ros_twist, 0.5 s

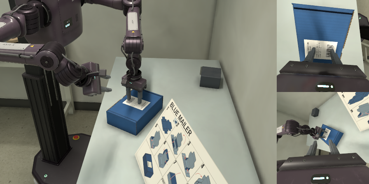R 458 -306 1123, 25 78 -58, 35 -63 -70, 40. L 475 -66 897, 0 0 -100, -98 22 0, 51. Base. Camera 888 -1147 1702, -29 78 -55, 94 34 0

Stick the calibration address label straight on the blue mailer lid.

right_twist: {linear: {x: -0.002, y: 0.001, z: 0.001}, angular: {x: 0.00, y: 0.00, z: 0.00}}
right_gripper: {position: 0.040}
left_twist: {linear: {x: 0.001, y: 0.001, z: -0.020}, angular: {x: 0.00, y: 0.01, z: 0.00}}
left_gripper: {position: 0.051}
cmd_vel: {linear: {x: 0.000, y: 0.000}, angular: {z: 0.000}}
